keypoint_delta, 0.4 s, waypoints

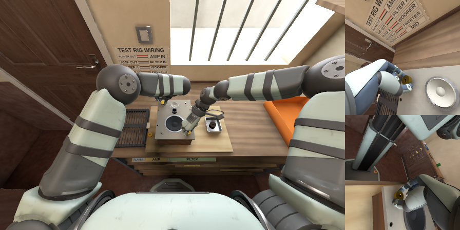R 78 511 252, -1 100 0, -75 -1 -66, 10, tips 13 23 104, 13 55 105, 6 37 61, -8 34 54. L -58 511 447, -1 100 -1, 70 0 -71, 11, tips 13 -23 104, 13 -56 105, 5 -36 61, -8 -34 55. Base. Head 0 55. Camera 636, 0 82 57, 100 0 0

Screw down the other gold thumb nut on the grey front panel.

R500500501498499482503499518t501512497i502485495m500500496r500500497 L499500501482500503519500499t500486496i502512497m500500496r500500496 B500500500
